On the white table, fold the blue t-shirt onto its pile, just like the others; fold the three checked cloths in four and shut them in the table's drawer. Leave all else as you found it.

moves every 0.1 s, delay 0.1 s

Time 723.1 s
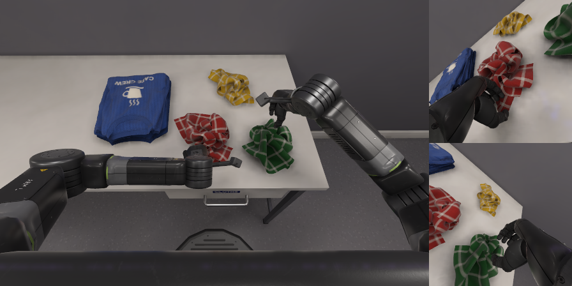C557 R549622350500600500499500600036t515521624i521572625m504572625r487573622l472575609e605601277 L489659327500600503518503402025t515472623i521433625m504431625r488434621l472432609e415601293 E500557

Lt501492498i499505499m500503500
Lt501494499i500504499m500503500r500502500l500502500
Lm500503500r500503500l500503500
Lt500497500i500502500
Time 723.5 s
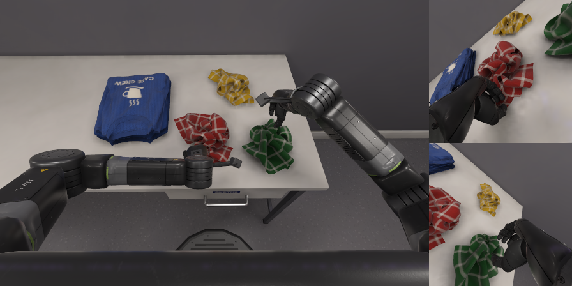C557 R549622350500600500499500600036t515521624i521572625m504572625r487573622l472575609e605601277 L489659327500600503518503402010t516462621i521439623m504435624r488436621l472434609e415601293 E500557

Li500502500m500502501r500503500l500502500
Lt500498500i500503500m500502501l500502500
L499500499499500500500m500502501r500502500l500502500
Lt500498499i500502500m500503500r500502500l500503500
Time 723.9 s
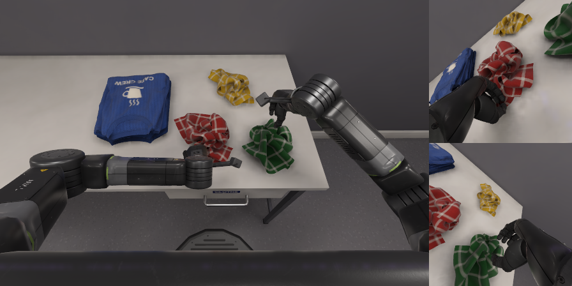C557 R549622350500600500499500600036t515521624i521572625m504572625r487573622l472575609e605601277 L489659327500600503518503402005t516459621i521442623m504438624r488440621l472437609e415601293 E500557

Lt499500500r500502500
Lt500498500i500502500m500502500r500502500
Ll500501500
Lt500497499i500502500m500502500r500501500l500501500
L500500499499500500500t500497499i500502500r500502500l500502500
Lt500496499m500502500
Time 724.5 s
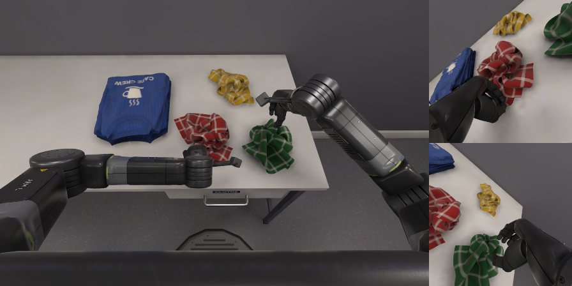C557 R549622350500600500499500600036t515521624i521572625m504572625r487573622l472575609e605601277 L489659327500600502518502402000t516457621i521444624m504440624r488443621l472441609e415601293 E500557

Li500502499m500502500
Lm500502500r500501500l501501500
L499500498t500496499i500503499m500502500r500501500
Ll500501500
L499500499499500499500m500502500r500501500l500501500
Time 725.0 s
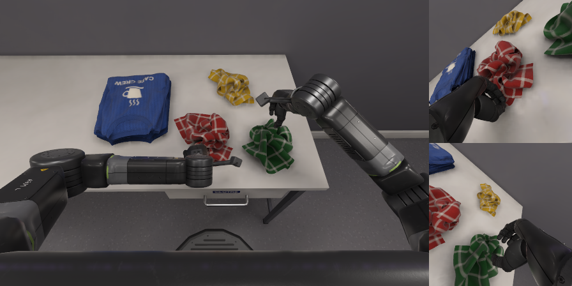C557 R549622350500600500499500600036t515521624i521572625m504572625r487573622l472575609e605601277 L489659327500600501518501402000t516456621i521445623m504442624r488445621l473443609e416601293 E500557

L499500499t500496499r500501500l500501500
Lm500502500r500501500l500501500
Li500504499m500502500r500501500l500501500
Ll500501500
Lt501495498m500502500r500501500l500501500
Li499504499m500502500l500501500
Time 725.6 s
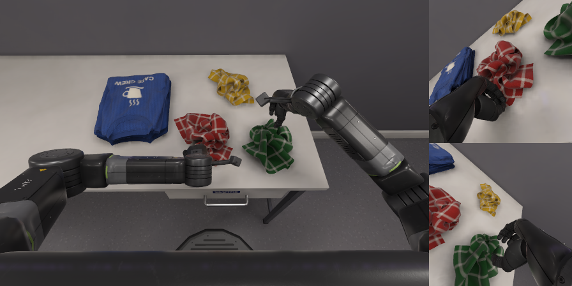C557 R549622350500600500499500600036t515521624i521572625m504572625r487573622l472575609e605601277 L490659327501600501518501402000t516456622i521445624m504444624r488447621l472445609e415600293 E500557

Lr500501500
hold
Lm500502499l500501500
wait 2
Li500505499
hold
Lt501494498
Lr500501500
Lm500502500
hold
L499498499l500501500
L498495499t501493498i500505498m501503500r500501500
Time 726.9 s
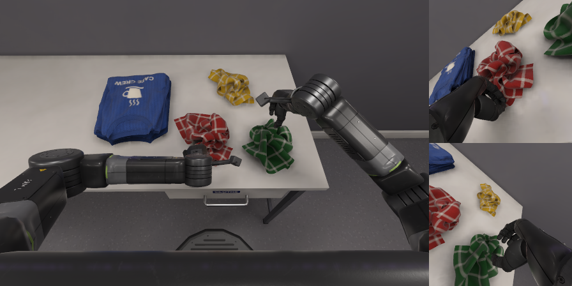C557 R549622350500600500499500600036t515521624i521572625m504572625r487573622l472575609e605601277 L490659327501600501518501402000t516456622i521446625m504445624r488448621l472446609e415600293 E500557

L498492499
L498490499i499506498m500503499
L499489499t501493497i499506498r500501500l500501500
L499490499e500494505
